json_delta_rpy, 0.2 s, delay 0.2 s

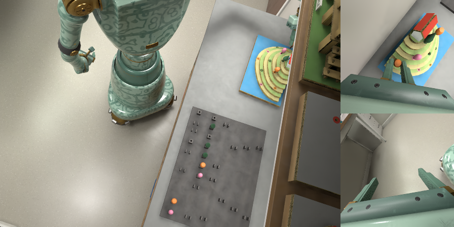R -215 -260 529, -81 25 -53, 53 71 -47, 110. L 379 621 959, 47 -15 -87, -32 -95 -1, 20. Base. Camera 759 -320 1945, -27 24 -93, 42 90 11

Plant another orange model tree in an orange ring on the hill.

{"left": {"position": {"x": 0.1, "y": 0.1, "z": -8.9}, "rotation": {"roll": 0.1, "pitch": -0.2, "yaw": 0.0}, "grip": 0.17}}
